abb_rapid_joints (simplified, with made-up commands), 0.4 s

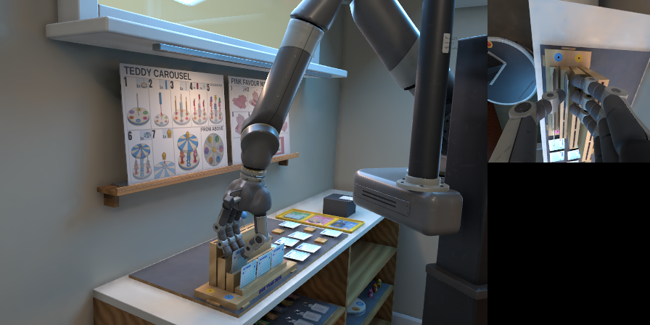R joints -69 30 -2 128 -19 15 39, 253 407 127, 13 11 -99, 76 62 16, 8, tips 0 -18 176, 30 13 178, 0 13 178, -30 13 178. Torso joints 802. Base. Camera -671 697 478, 94 -30 -14, -30 -95 3
MoveAbsJ [-68.8,30.3,-1.6,128.4,-19.4,15.5,39.1], v10, fine, tool0;
g_MoveTo 8.1;
Set_thumb [0.0,-18.2,175.9];
Set_index [30.3,13.3,178.0];
Set_middle [0.0,13.3,177.7];
Set_ring [-30.3,13.2,178.1];
Set_torso [802.0];
Set_base [0.0,0.0,0.0];

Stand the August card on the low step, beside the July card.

MoveAbsJ [-68.9,30.1,-1.7,128.7,-19.4,15.4,39.3], v10, fine, tool0;
g_MoveTo 8.5;
Set_thumb [0.0,-17.3,176.0];
Set_index [30.3,15.2,178.1];
Set_middle [0.0,14.3,177.8];
Set_ring [-30.3,15.0,178.2];
